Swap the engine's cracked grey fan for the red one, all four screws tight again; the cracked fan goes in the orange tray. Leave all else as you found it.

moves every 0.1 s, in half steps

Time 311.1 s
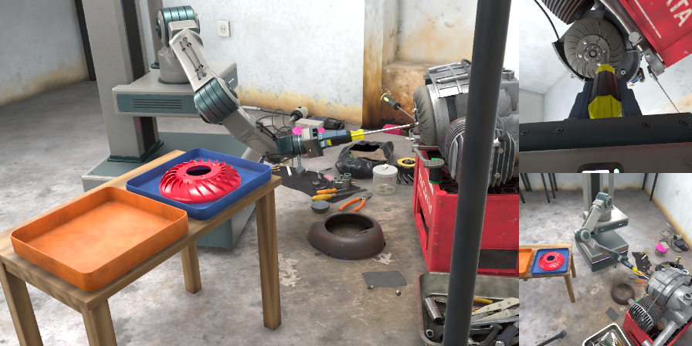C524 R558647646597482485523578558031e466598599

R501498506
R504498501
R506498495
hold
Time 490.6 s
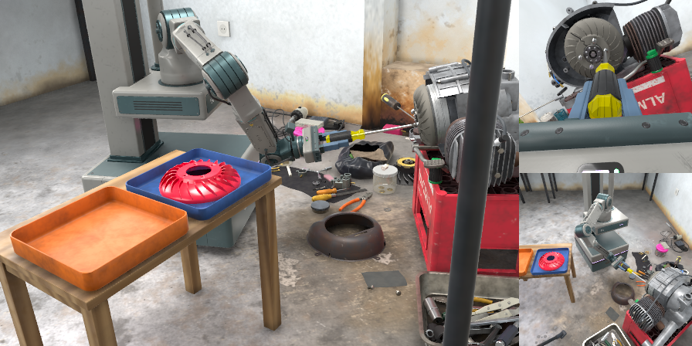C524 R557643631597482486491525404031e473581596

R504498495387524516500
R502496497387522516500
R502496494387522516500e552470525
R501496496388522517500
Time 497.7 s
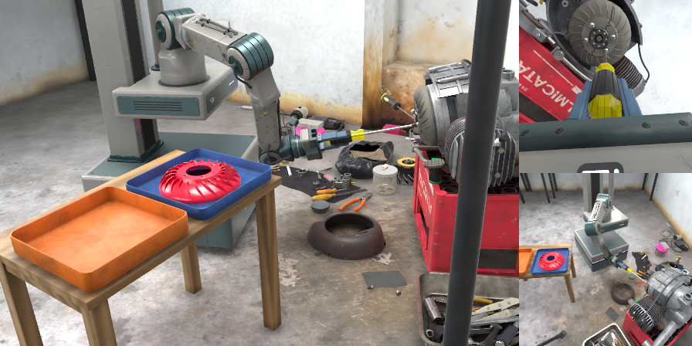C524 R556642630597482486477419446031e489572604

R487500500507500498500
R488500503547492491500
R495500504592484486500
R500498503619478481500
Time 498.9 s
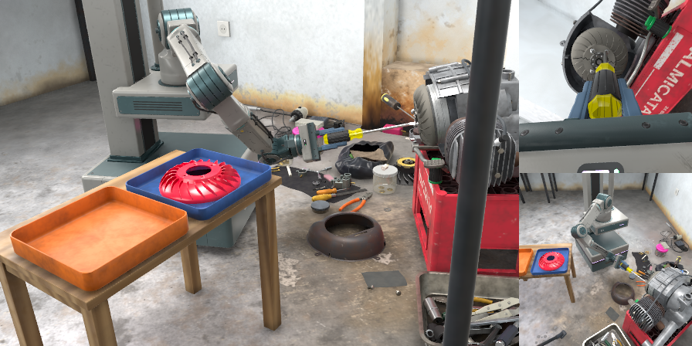C524 R555642632597481485510589456031e461588593

R500498500624474480500
R500500500626476481500
R500500500619478484500
R503498500585484488500
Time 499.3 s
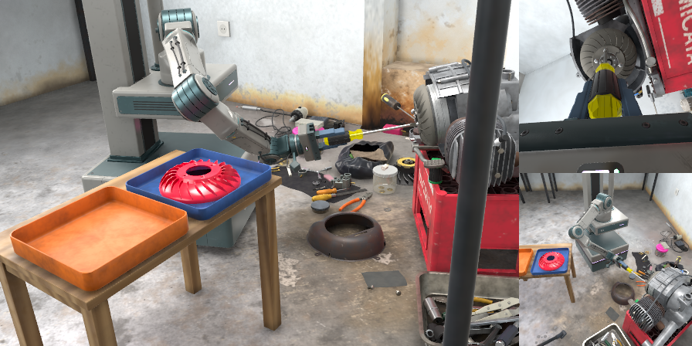C524 R555642632597482485523589540031e452594593

R506498499546490493500
R504498498518496496500
R501500498
R500500497
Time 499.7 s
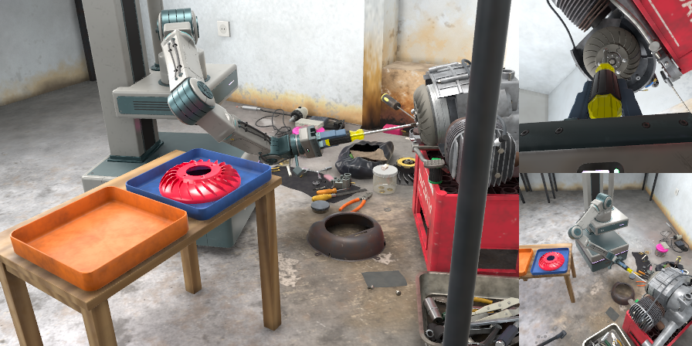C524 R556642632597481485524577559031e450596593

R499500494
hold
R499502494
R499502494
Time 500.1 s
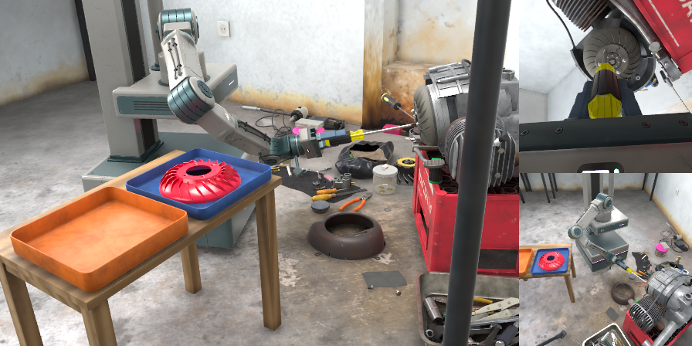C524 R556642631597481486523577559031e450595593

hold
R504498498
R506496502
R506496502
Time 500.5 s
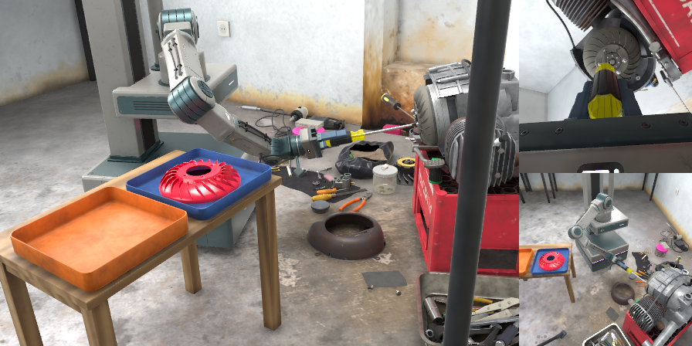C524 R556642631597481486523577559031e450595593

R504498501
hold
hold
R504500501457510507500e514494501
R503500502415518512500
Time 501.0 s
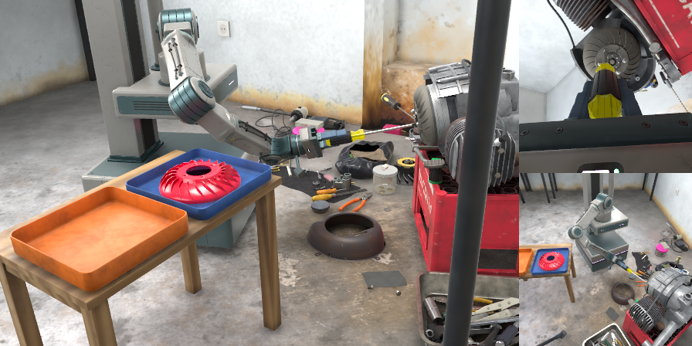C524 R556642631597481486523578558031e451595593

R503502502389524515500
R503502500388522517500
R504502498387522516500
R502502497385522517500
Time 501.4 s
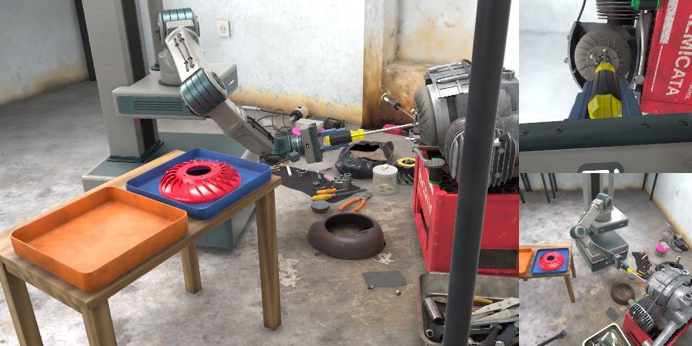C524 R556642632597481486515596477031e460590593

R502502497387524516500
R504502495388524517500
R504500495388524517500
R502500494387524516500
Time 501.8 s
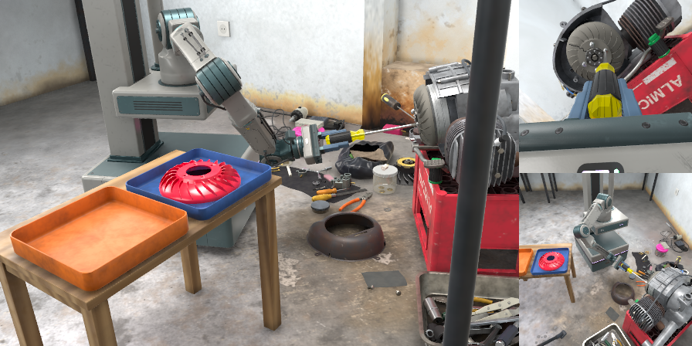C524 R556643632597481486498552415031e470583595

R502498494387524516500
R502498494387522516500
R502496494388522517500e550470521
R501496496388522517500
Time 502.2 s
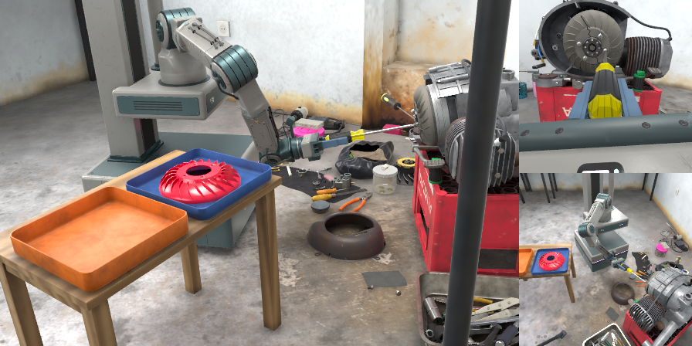C524 R556643630597481486481476405031e480577599

R502494497388524517500
R502494497395522515500
R502496497431514510500
R501496496471506505500
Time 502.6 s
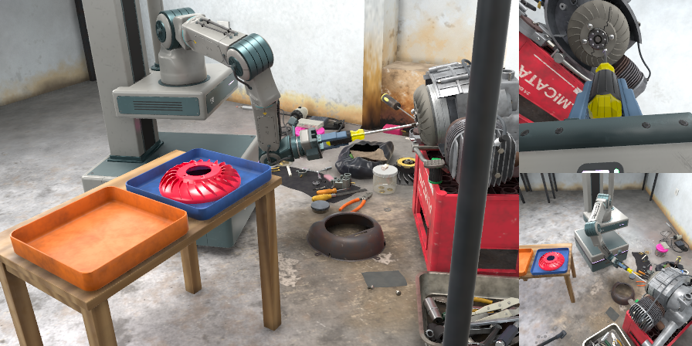C524 R556642630597481486477421444031e490572604

R494500501494502501500e491502493
R486502502507500498500e469518481
R488502503549494492500e442532467
R495498504592484486500e433528463
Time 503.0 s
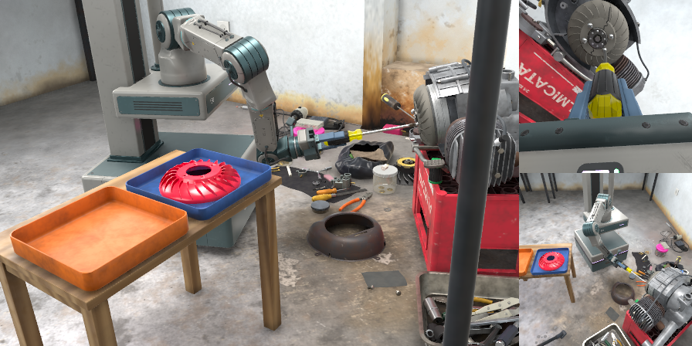C524 R554642630597482485476426437031e484574601

R500498503619476481500
R500498503624474480500
R500496503624476480500
R500498503624476480500e454524484
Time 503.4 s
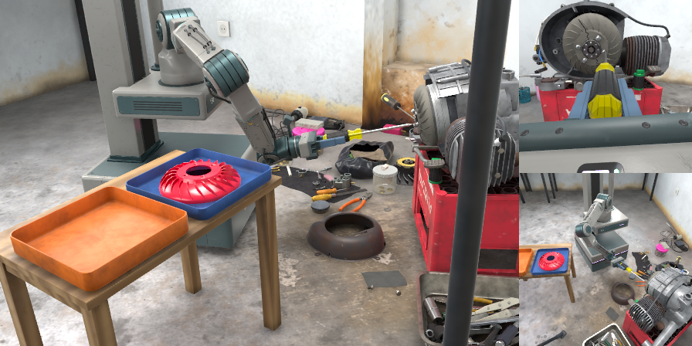C524 R554642631597481485485502401031e472581595

R502498504624476480500
R500498503624474480500
R500498503624474480500
R502498501624474480500
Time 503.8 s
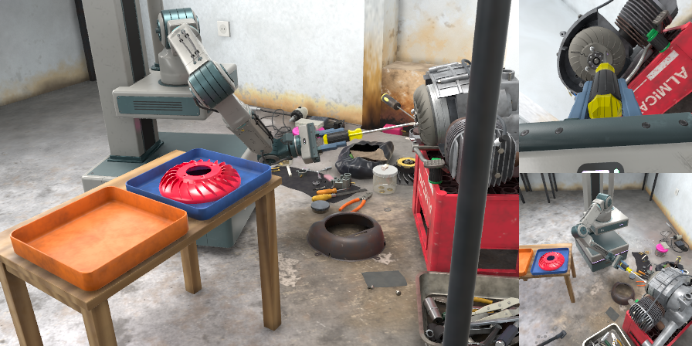C524 R555642631597481485505578437031e463587593

R502498501623476482500
R500500500625476483500
R497498500626474481500
R500500500619476481500
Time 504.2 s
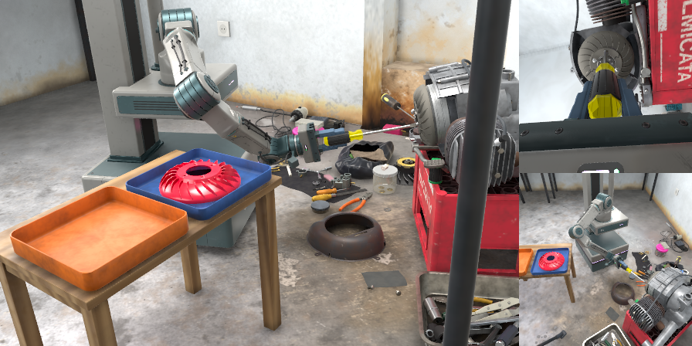C524 R555642631597482485521596521031e453593592

R503498500584484487500
R506498499546492493500
R504498501518496496500
R503498502
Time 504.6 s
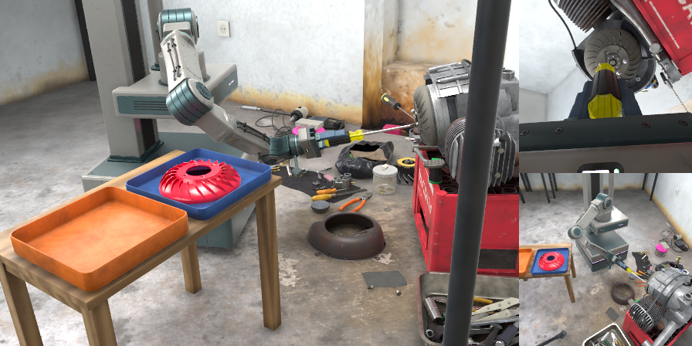C524 R555642631597481485524577559031e449596593

R504498505
R504496505
R504496505
R504496505
